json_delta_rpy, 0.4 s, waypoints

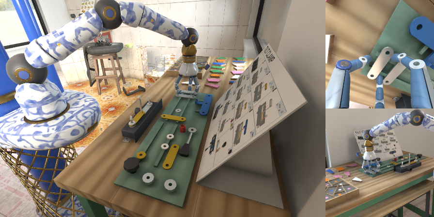R 526 396 873, 0 0 -100, -1 -100 0, 57, tips 0 -31 147, 33 19 147, -36 20 147. Base. Camera 704 -356 1246, -34 79 -52, 93 36 -6

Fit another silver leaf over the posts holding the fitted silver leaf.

{"arm": {"position": {"x": 0.0, "y": 0.1, "z": -0.6}, "rotation": {"roll": -0.2, "pitch": -0.4, "yaw": 0.0}, "grip": 0.37, "thumb": {"thumb_x": 0.0, "thumb_y": 8.1, "thumb_z": 0.0}, "index": {"index_x": 0.5, "index_y": 0.3, "index_z": 0.6}, "middle": {"middle_x": 0.0, "middle_y": -0.1, "middle_z": -0.1}}, "base": {"forward": 0.0, "left": -0.1, "turn_left": 0.0}}
